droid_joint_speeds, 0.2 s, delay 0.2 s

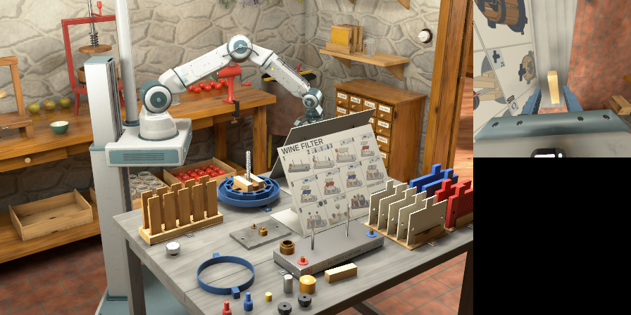R joints -21 60 -25 75 42 44 119, 716 96 68, 16 13 -98, -64 77 0, 44. Torso joints 602. Base. Camera 453 -2073 882, -4 93 -37, 100 3 -2

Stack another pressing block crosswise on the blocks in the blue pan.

[0.03, 0.15, 0.05, -0.08, 0.03, -0.08, -0.04, 0.60, 0.000, 0.000, 0.000, 0.00]
